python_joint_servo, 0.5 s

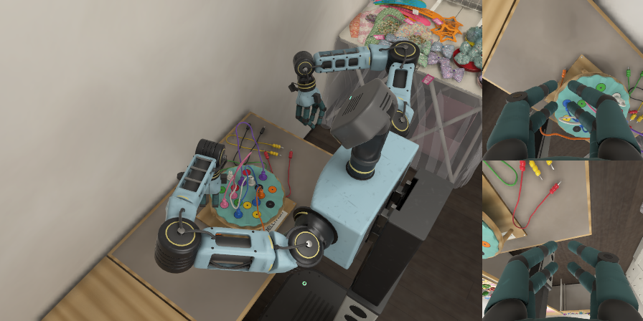R joints 121 77 -125 118 -70 95 -38, 334 -316 227, -33 9 -94, -25 -97 0, 14, tips 18 -15 131, 19 15 131, -19 15 131, -19 -15 131. L joints 112 46 -111 119 -82 80 18, 415 153 234, 5 4 -100, 61 -79 -1, 14, tips 19 15 131, 19 -15 131, -19 -15 131, -19 15 131. Torso joints 752. Base. Camera -92 681 1360, 36 -49 -79, -80 -60 0
right.servo_j([2.116, 1.350, -2.181, 2.054, -1.227, 1.665, -0.659])
right.gripper.move(0.014)
right.move_thumb(0.018, -0.015, 0.131)
right.move_index(0.019, 0.015, 0.131)
right.move_middle(-0.019, 0.015, 0.131)
right.move_ring(-0.019, -0.015, 0.131)
left.servo_j([1.952, 0.799, -1.934, 2.073, -1.439, 1.397, 0.306])
left.gripper.move(0.014)
left.move_thumb(0.019, 0.015, 0.131)
left.move_index(0.019, -0.015, 0.131)
left.move_middle(-0.019, -0.015, 0.131)
left.move_ring(-0.019, 0.015, 0.131)
torso.move(0.752)
base.move(0.000, 0.000, 0.000)

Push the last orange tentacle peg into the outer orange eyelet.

right.move_middle(-0.019, 0.015, 0.130)
left.servo_j([1.894, 0.791, -2.001, 2.076, -1.535, 1.360, 0.774])
left.move_thumb(0.019, 0.014, 0.131)
